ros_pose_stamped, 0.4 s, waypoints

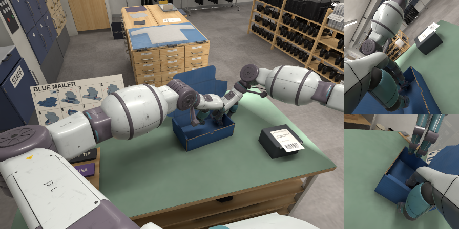R 802 -131 845, 6 4 -100, -17 98 3, 4, tips 22 48 150, 29 71 152, 6 72 152. L 722 -27 950, 31 -13 -94, -19 96 -20, 44, tips 21 -26 153, 30 -90 155, 6 -90 155. Base. Camera 89 253 1535, 76 -14 -64, -21 -98 -3
right_pose: {position: {x: 0.8017, y: -0.1308, z: 0.8450}, orientation: {x: -0.086, y: 0.996, z: 0.018, w: 0.033}}
right_gripper: {position: 0.0035}
right_thumb: {thumb_x: 0.0219, thumb_y: 0.0477, thumb_z: 0.1502}
right_index: {index_x: 0.0292, index_y: 0.0710, index_z: 0.1524}
right_middle: {middle_x: 0.0062, middle_y: 0.0723, middle_z: 0.1522}
left_pose: {position: {x: 0.7221, y: -0.0271, z: 0.9503}, orientation: {x: -0.111, y: 0.979, z: -0.083, w: 0.149}}
left_gripper: {position: 0.0441}
left_thumb: {thumb_x: 0.0212, thumb_y: -0.0258, thumb_z: 0.1531}
left_index: {index_x: 0.0298, index_y: -0.0904, index_z: 0.1546}
left_middle: {middle_x: 0.0058, middle_y: -0.0902, middle_z: 0.1549}
base: {forward: 0.0000, left: 0.0000, turn_left: 0.000}

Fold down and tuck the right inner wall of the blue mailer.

right_pose: {position: {x: 0.8029, y: -0.1289, z: 0.8321}, orientation: {x: -0.085, y: 0.996, z: 0.018, w: 0.030}}
right_gripper: {position: 0.0001}
right_thumb: {thumb_x: 0.0247, thumb_y: 0.0666, thumb_z: 0.1431}
right_index: {index_x: 0.0289, index_y: 0.0585, index_z: 0.1479}
right_middle: {middle_x: 0.0064, middle_y: 0.0685, middle_z: 0.1508}
left_pose: {position: {x: 0.7176, y: -0.0569, z: 0.9443}, orientation: {x: -0.112, y: 0.970, z: -0.127, w: 0.174}}
left_gripper: {position: 0.0446}
left_middle: {middle_x: 0.0058, middle_y: -0.0910, middle_z: 0.1549}
base: {forward: 0.0000, left: 0.0002, turn_left: 0.000}
